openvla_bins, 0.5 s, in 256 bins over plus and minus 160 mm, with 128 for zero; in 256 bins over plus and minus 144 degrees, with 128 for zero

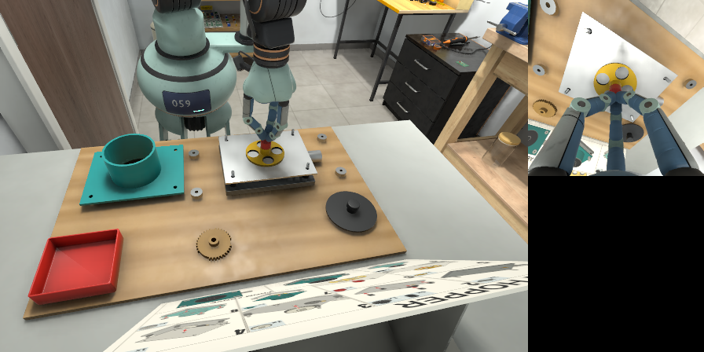R 7 -88 602, -3 71 70, 98 -11 16, 0, tips 0 -8 147, 7 3 147, -5 3 148. Base. Camera 470, 5 -70 -71

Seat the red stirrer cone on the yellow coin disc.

127 124 126 128 128 128 33 128 113 130 144 138 131 111 138 132 128 128 128
